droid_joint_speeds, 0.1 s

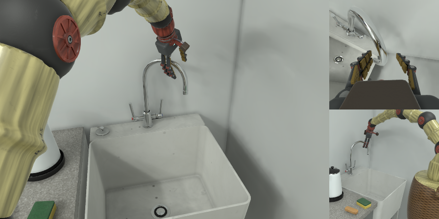R joints 25 51 19 44 -11 33 -52, 885 -422 1187, 45 -32 -83, 45 -72 52, 78. Torso joints 443. Camera -115 -168 1587, 85 -16 -51, -21 -98 -3

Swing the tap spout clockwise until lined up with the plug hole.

[-0.01, -0.02, 0.00, 0.01, 0.00, 0.02, 0.00, 0.71, 0.000]
